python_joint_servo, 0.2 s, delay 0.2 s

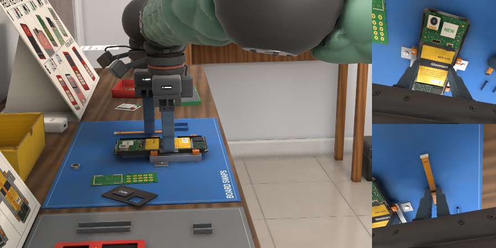R joints -43 125 35 121 105 -66 61, 647 -342 15, 0 0 -100, -17 -99 0, 10. L joints 103 8 -100 102 -79 80 -98, 631 -212 28, 0 0 -100, -16 -99 0, 57. Torso joints 460. Camera 798 807 364, -18 -94 -29, -98 20 -2
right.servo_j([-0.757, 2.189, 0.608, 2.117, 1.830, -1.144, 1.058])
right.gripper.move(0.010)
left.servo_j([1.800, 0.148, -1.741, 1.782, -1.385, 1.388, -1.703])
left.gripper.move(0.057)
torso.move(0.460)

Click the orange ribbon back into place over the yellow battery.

right.servo_j([-0.757, 2.189, 0.608, 2.118, 1.829, -1.143, 1.060])
right.gripper.move(0.000)
left.servo_j([1.800, 0.147, -1.740, 1.780, -1.383, 1.391, -1.705])
left.gripper.move(0.072)
